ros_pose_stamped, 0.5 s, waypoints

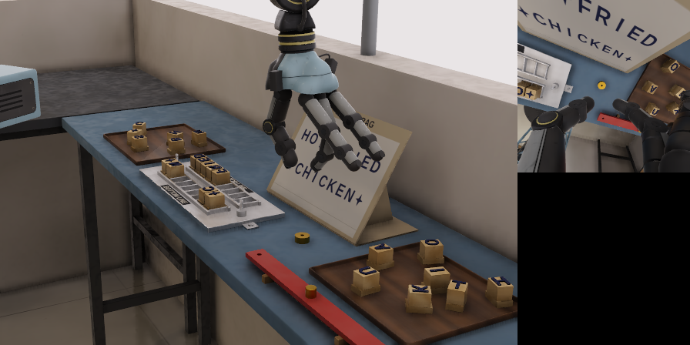R 379 -501 148, -2 -10 -100, -20 -97 10, 32, tips 0 -29 176, 30 125 157, 0 26 178, -30 123 159. Camera -701 -1039 535, 82 47 -33, 50 -87 0
pose: {position: {x: 0.3789, y: -0.5007, z: 0.1479}, orientation: {x: 0.994, y: -0.102, z: -0.005, w: 0.050}}
gripper: {position: 0.0315}
thumb: {thumb_x: 0.0000, thumb_y: -0.0288, thumb_z: 0.1761}
index: {index_x: 0.0303, index_y: 0.1246, index_z: 0.1570}
middle: {middle_x: 0.0000, middle_y: 0.0260, middle_z: 0.1778}
ring: {ring_x: -0.0303, ring_y: 0.1229, ring_z: 0.1586}

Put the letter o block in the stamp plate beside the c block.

pose: {position: {x: 0.3708, y: -0.6596, z: 0.1176}, orientation: {x: 0.922, y: -0.384, z: -0.023, w: 0.049}}
gripper: {position: 0.0317}
thumb: {thumb_x: 0.0000, thumb_y: -0.0288, thumb_z: 0.1762}
index: {index_x: 0.0303, index_y: 0.1246, index_z: 0.1569}
middle: {middle_x: 0.0000, middle_y: 0.0264, middle_z: 0.1779}
ring: {ring_x: -0.0303, ring_y: 0.1250, ring_z: 0.1573}
